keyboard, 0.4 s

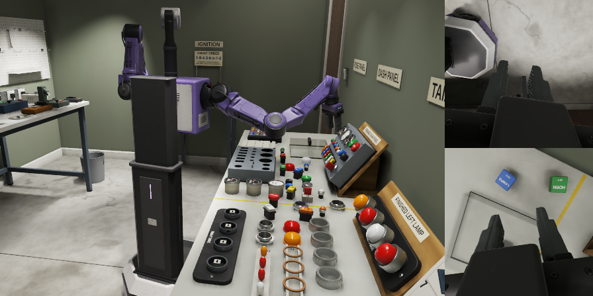R 539 387 1649, 24 96 12, 42 1 -91, 44. L -486 389 2150, 0 100 0, 36 0 93, 28. Base. Camera 520, 0 29 96, 100 -1 0

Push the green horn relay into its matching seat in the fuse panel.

R> d35 f33 s33 i1 e8 l2
